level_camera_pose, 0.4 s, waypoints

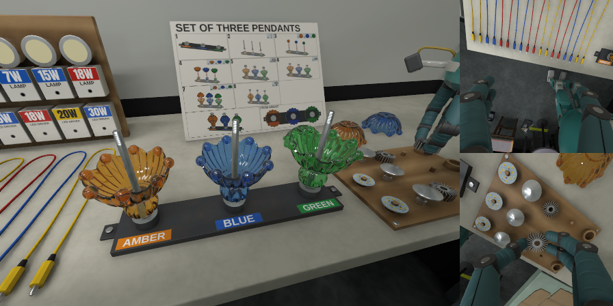R 346 158 291, 0 100 0, 63 0 78, 26, tips 0 -22 145, 12 21 146, -12 21 146. L -424 -49 13, 0 100 0, 93 0 37, 126, tips 0 75 145, 12 -74 147, -12 -74 147. Base. Head -18 32. Camera 244, 0 53 85, 100 0 0
R587540323500600500563500578026t500500500i500500500m500500500 L394488253500600500593500537126t500500500i500500500m500500500 B500500500 E500500

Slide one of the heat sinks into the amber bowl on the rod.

R574520320500600499561501579011t500508498i500495499m500494498
